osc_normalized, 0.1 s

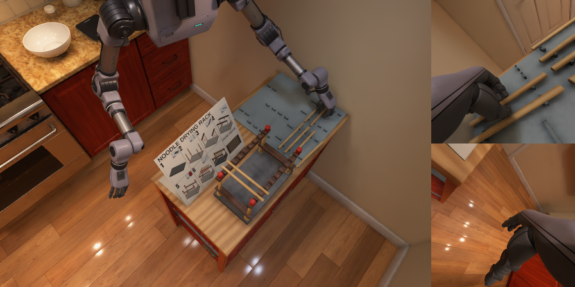R 299 -495 46, -40 -46 -79, 91 -8 -41, 96, tips 15 -12 123, 26 105 124, 5 106 125, -16 106 122, -40 102 103. L 433 589 27, 0 0 -100, -95 -30 0, 17, tips 15 -31 124, 22 -63 125, 5 -63 125, -11 -40 66, -27 -37 59. Base. Camera 933 -335 1204, -44 25 -86, 48 88 0

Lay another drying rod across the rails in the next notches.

[0.000, 0.000, 0.000, 0.000, 0.000, 0.000, -1.00, 0.000, 0.000, 0.000, 0.000, 0.000, 0.000, 0.000, 0.000, 0.000, 0.000, 0.000, 0.000, 0.000, 0.000, 0.000, 0.000, 0.000, 0.000, 0.000, 0.000, 0.000, 0.81, 0.000, 0.000, 0.000, 0.000, 0.000, 0.000, 0.000, 0.000, 0.000, 0.000, 0.000, 0.000, 0.000, 0.000, 0.000, 0.000, 0.000, 0.000]
